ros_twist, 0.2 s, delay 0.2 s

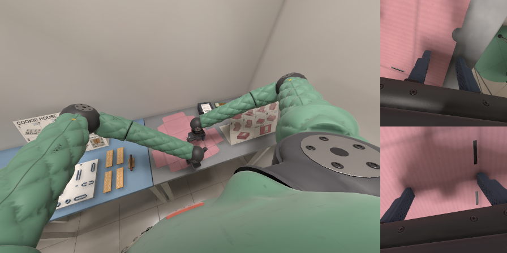R 559 -332 15, 0 0 -100, -7 -100 0, 109. L 429 -222 25, 23 -1 -97, -97 6 -23, 44. Base. Head -29 50. Camera 126 -43 828, 56 -31 -77, -49 -87 0

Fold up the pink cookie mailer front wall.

right_twist: {linear: {x: 0.000, y: 0.000, z: 0.000}, angular: {x: 0.00, y: 0.00, z: 0.00}}
right_gripper: {position: 0.110}
left_twist: {linear: {x: 0.021, y: -0.001, z: 0.015}, angular: {x: -0.02, y: -0.29, z: 0.01}}
left_gripper: {position: 0.044}
cmd_vel: {linear: {x: 0.000, y: 0.000}, angular: {z: 0.00}}
head: {pan: 0.00, tilt: 0.00}
